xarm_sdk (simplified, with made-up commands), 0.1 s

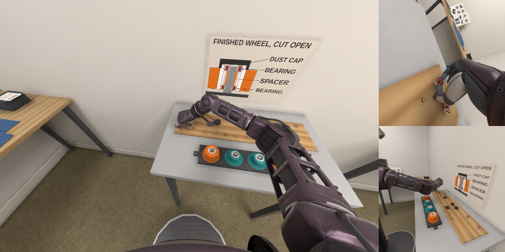R 555 34 874, 27 15 -95, -27 96 8, 9, tips 15 23 91, 15 53 91, 5 37 59, -8 34 52, -17 33 48. Base. Camera 130 -1 1362, 66 1 -75, 1 -100 0
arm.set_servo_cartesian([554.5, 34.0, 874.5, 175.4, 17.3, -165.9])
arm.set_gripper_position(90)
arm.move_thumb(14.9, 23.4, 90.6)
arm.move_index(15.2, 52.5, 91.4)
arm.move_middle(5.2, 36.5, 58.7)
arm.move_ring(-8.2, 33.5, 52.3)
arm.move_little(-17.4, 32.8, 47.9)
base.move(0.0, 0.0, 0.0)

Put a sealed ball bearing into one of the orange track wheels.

arm.set_servo_cartesian([543.0, 25.6, 901.0, 176.1, 14.6, -166.5])
arm.set_gripper_position(0)
arm.move_thumb(14.9, 28.4, 88.4)
arm.move_index(15.9, 47.6, 89.9)
arm.move_middle(5.2, 36.5, 56.0)
arm.move_ring(-8.2, 33.5, 50.4)
arm.move_little(-16.6, 32.7, 46.7)
base.move(-0.1, -0.1, 0.0)
